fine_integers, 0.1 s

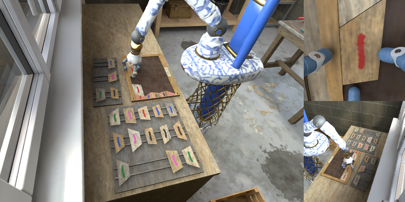R 529 -53 18, 10 -6 -99, -86 50 -12, 70, tips 0 -42 147, 38 22 147, -37 21 147. Base. Camera 699 837 781, -23 -61 -76, -96 25 10
52894,-5278,1791,-15305,26701,-1619,6982,0,-4186,14661,3786,2223,14650,-3728,2137,14652,0,0,0

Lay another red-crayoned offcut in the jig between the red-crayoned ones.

52691,-5270,1763,-15291,26682,-1636,6910,0,-4231,14659,3584,2071,14749,-3841,2093,14652,6,24,2
